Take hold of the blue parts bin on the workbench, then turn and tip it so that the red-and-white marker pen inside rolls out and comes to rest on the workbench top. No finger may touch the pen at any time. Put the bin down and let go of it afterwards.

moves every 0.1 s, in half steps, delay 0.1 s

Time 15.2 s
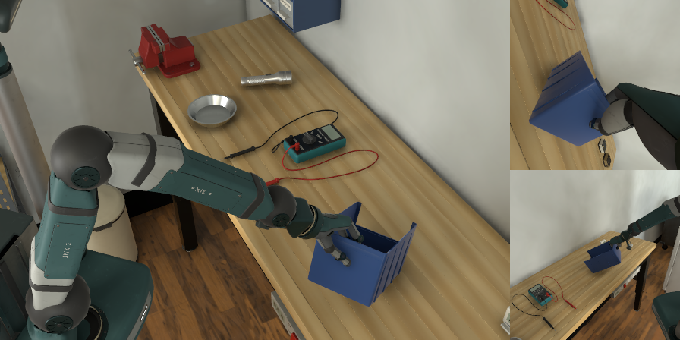C542 R531754457531590470573498568000t508546622i521552624m504561626e425656433

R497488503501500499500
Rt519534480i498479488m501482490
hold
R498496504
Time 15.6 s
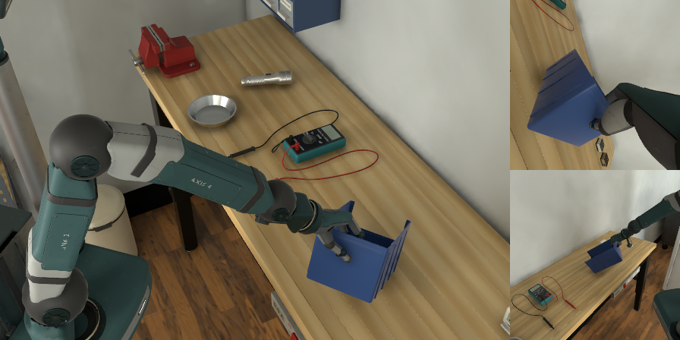C542 R531752457531590470573498568000t508546622i521551624m502561626e425654433

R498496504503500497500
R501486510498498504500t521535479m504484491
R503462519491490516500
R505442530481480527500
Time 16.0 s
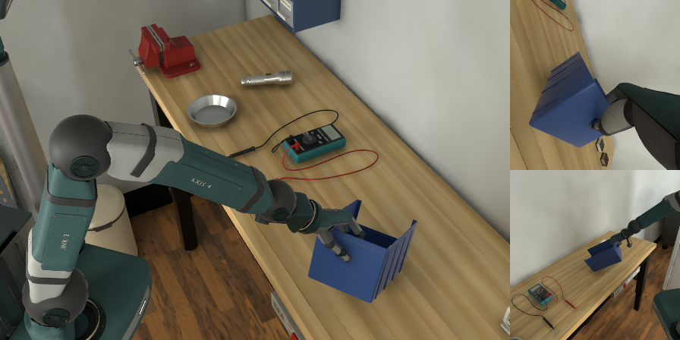C542 R531752457530590470573499569000t508545622i521551624m502561625e425654433

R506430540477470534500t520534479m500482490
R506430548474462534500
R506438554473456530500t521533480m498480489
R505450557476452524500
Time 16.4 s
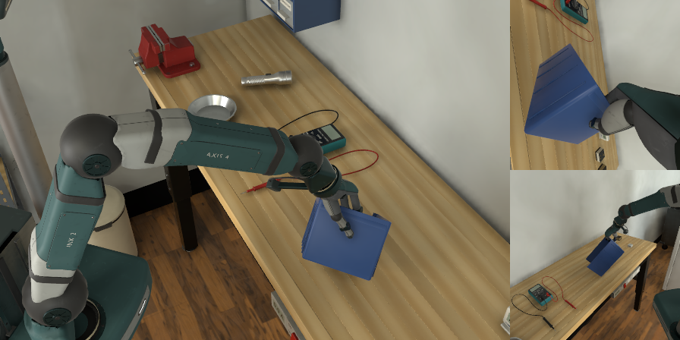C542 R532739463517589458555526579000t510546622i521551624m508561625e430656436

R503460557476448519500t521533479m496480488
R503470557478444514500
R501476555481442512500
R501482555483442508500t522535478m503484491
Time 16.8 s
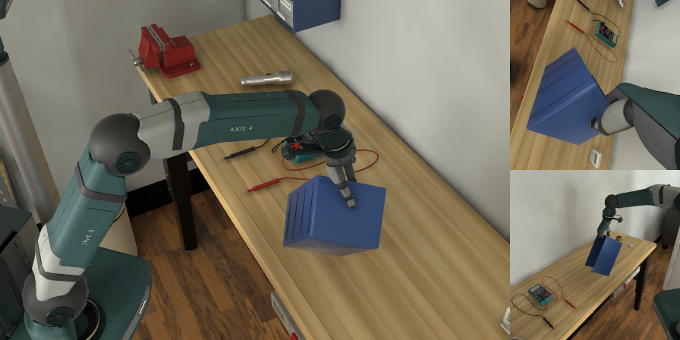C542 R533730474523583450518547586000t509545623i521552624m502560625e438662443

R501486552486442505500i498473485m505489494
R499490550487442501500t513534479i498470484m503493496
R499492547489440499500t506532481m501493496
R500494545490440498500t501530482i499470483m500492495
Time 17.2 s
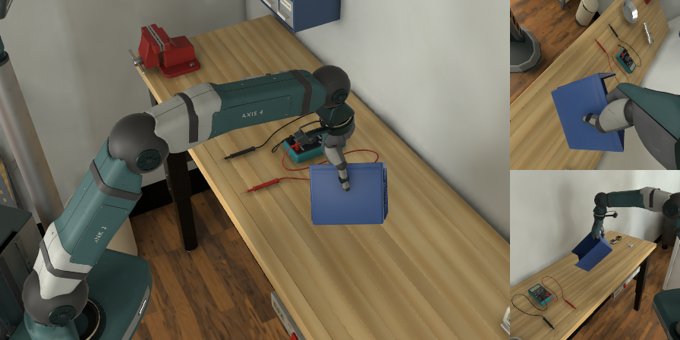C542 R535727486543578454476559577000t527547623i520556626m504553622e443667450

R500496545489440497500
R500498543490440495500t499530482m500493496
R499498541492440494500
R499498541492442491500t498530483m501495498
